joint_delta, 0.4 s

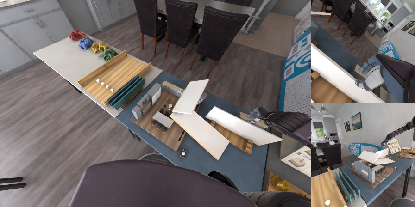R joints 81 92 -106 115 37 -47 74, 413 -429 192, 4 -2 -100, 91 -42 5, 20, tips 13 23 104, 20 55 105, 6 55 105, -8 33 56, -18 33 50. Torso joints 735. Base. Head 10 58. Camera 118 8 681, 52 9 -85, 17 -98 0

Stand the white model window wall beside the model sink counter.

R503504506503508495491501t500500500i500500500m500500500r500500500l500500500 T491 B500500500 E499500
